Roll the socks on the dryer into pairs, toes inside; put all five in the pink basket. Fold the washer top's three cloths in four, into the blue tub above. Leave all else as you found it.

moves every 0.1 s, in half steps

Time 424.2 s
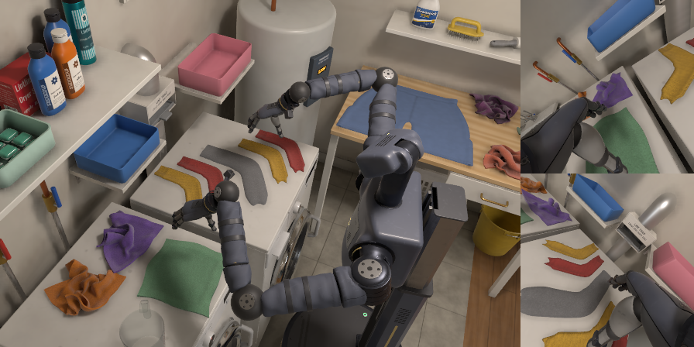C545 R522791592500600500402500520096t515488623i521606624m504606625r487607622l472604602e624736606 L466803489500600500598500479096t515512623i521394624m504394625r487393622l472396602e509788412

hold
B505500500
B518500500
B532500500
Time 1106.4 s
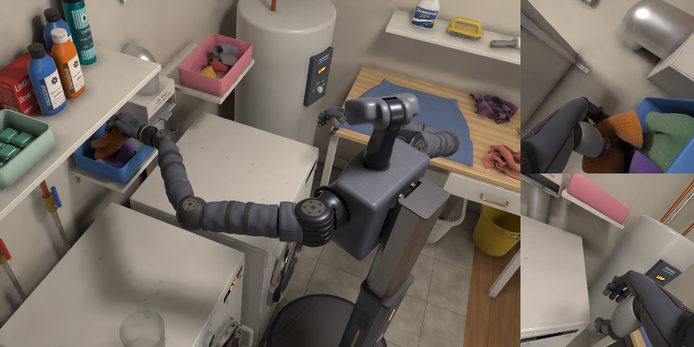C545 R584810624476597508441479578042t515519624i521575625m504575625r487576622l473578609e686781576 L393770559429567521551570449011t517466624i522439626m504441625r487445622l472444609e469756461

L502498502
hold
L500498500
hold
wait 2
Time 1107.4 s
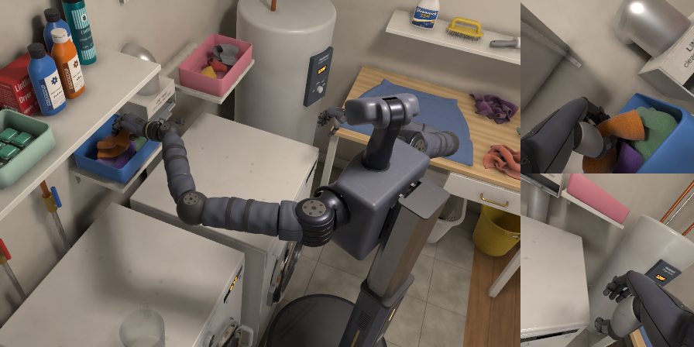C545 R585810624476597508441479578042t515519624i521575625m504575625r487576622l473578609e686782576 L399773560441580513565557450011t516467624i521440625m504441625r487445622l472444609e469754463

L516524501499492466500
L508524497501494466500
L502514498503498480500
L500504500502500494500
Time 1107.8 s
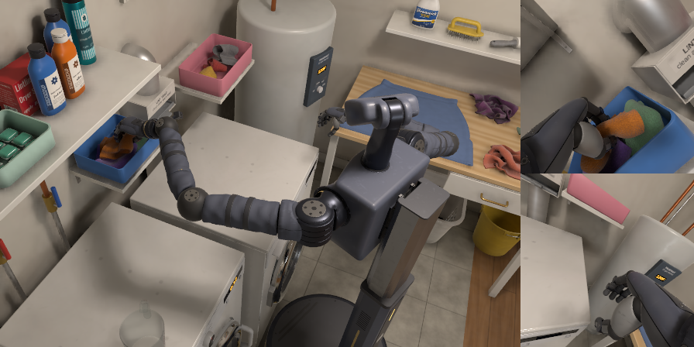C545 R584810624476597508441479578042t515519624i521575625m504575625r487576622l473578609e686782576 L401778560456589513576544453011t515467624i521440625m504441625r487445622l472444609e469752466

hold
hold
hold
L494492500502490500500
L486488501504482502500
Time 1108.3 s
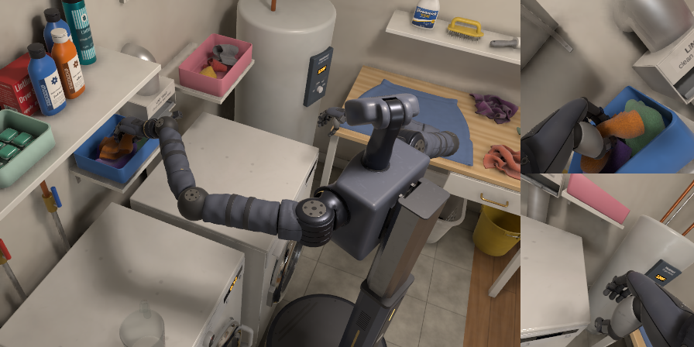C545 R584810624476597508441479578042t515519624i521575625m504575625r487576622l473578609e686782576 L400777559456589512578544455011t515467624i521441625m504441625r487445622l472444609e469752467

L482490503506478502500
L480498505506476502500
L480504505504476502500
L482508503504480500500
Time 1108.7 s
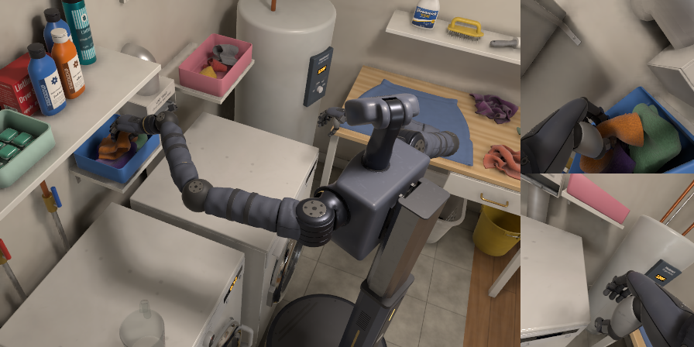C545 R584810624476597508441479578042t515519624i521575625m504575625r487576622l473578609e686782576 L396777560453588507584547471011t514467624i521441625m504441625r487445622l472444609e472752475

L490506501502488500500
hold
Lt502488497
hold
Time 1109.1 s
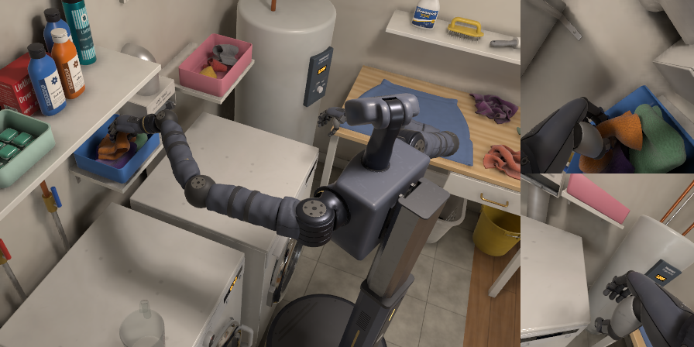C545 R584810624476597508441479578042t515519624i521575625m504575625r487576622l473578609e686782576 L395777560453588506585547476011t514467624i521441625m504441625r487445622l472444609e473752478

hold
Lm501504499r500501500l501501500
L498500500
hold
Li500507498m500504499r501502500
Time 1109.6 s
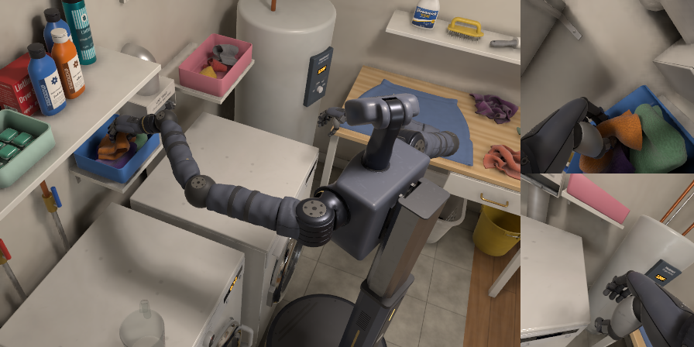C545 R584810624476597508441479578042t515519624i521575625m504575625r487576622l473578609e686782576 L395777560453588506585547476011t514467624i521441625m504441625r487446622l473445609e473752478

L500500500
Lt502487496
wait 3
L500502500500500498500
L502502500t502489497i499505498m500503499r500500499l500499500
L504500500500500498500t501495498i499501499m500500499r500496499l499495500
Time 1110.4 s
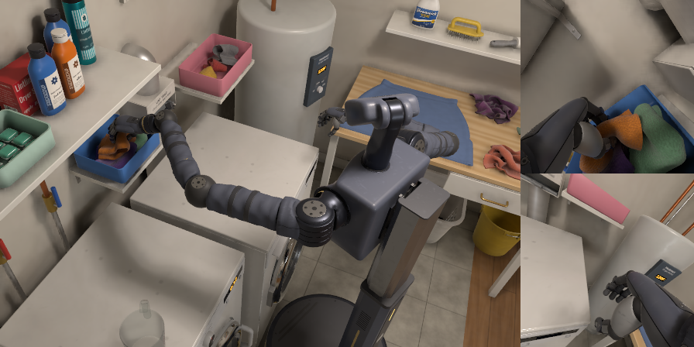C545 R584810624476597508441479578042t515519624i521575625m504575625r487576622l473578609e686782576 L395778560454588506585546476011t514467624i521441625m504441625r488446622l473445609e473752478

L502502498500500496500t501502500i500497500m500496500r500492499l500493500
L502502498500500496500t501501500i500498500m500497500r500492500l500493500
L504502498498500496500t501504500i500495500m500494500r500492500l500492500
L504502498498500496500t501502500i500497500m500497500r500496500l500495500
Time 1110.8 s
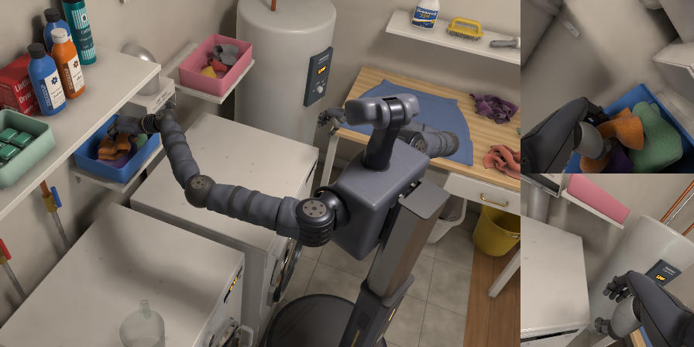C545 R584810624476597508441479578042t515519624i521575625m504575625r487576622l473578609e686782576 L396778560456590505587544476018t515470625i521437625m504437625r488437622l473436609e473752478

L504500500500500496500t501506500i500493500m500495500r500495500l500494500
L504502500500500496500t500503500i500498500m500498500r500498500l500497500
L504502500498500496500t500504500i500497500m500496500r500496500l500495500
L502502498498500494500t500501500m500498500l500497500
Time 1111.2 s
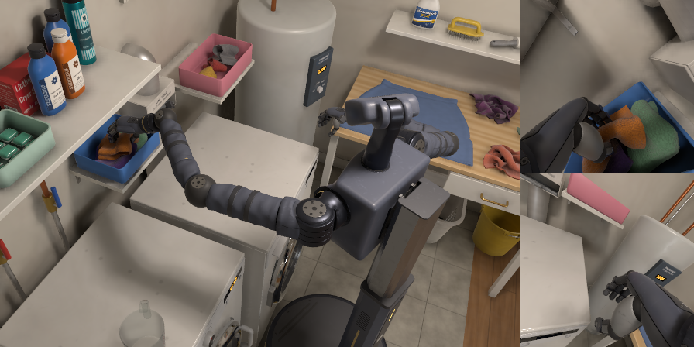C545 R584810624476597508441479578042t515519624i521575625m504575625r487576622l473578609e686782576 L396779560459591504588541475027t515475625i521432625m504433625r488433621l472430609e473752478

L504502498500500494500t500503500i500497500m500496500r500495500l500496500
L504502498500500496500t500502500i500498500m500498500r500498500l500498500
L504502498498500496500t500504500i500496500m500496500r500496500l500496500
L504500498498498496500t500502500i500498500m500498500r500499500l500498500
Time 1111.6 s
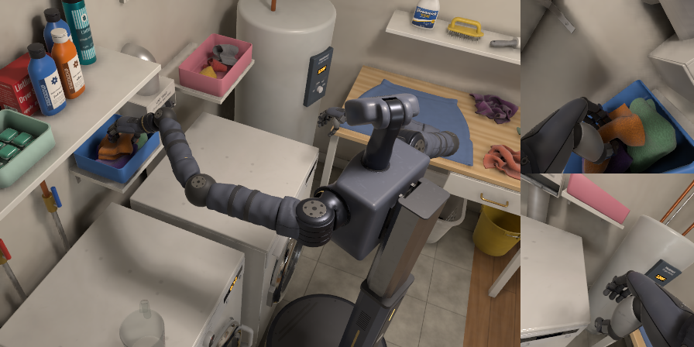C545 R584810624476597508441479578042t515519624i521575625m504575625r487576622l473578609e686782576 L397779560462593503589537475033t515477624i521429625m504429625r488428621l472426609e473752479

L504500500500500496500t500505500i500496500m500496500r500496500l500496500
L504500500500500496500t500503500i500498500m500498500r500498500l500499500
L502500498500500496500t500505500i500496500m500496500r500496500l500496500
L504500500500500496500i500498500m500498500r500498500l500498500
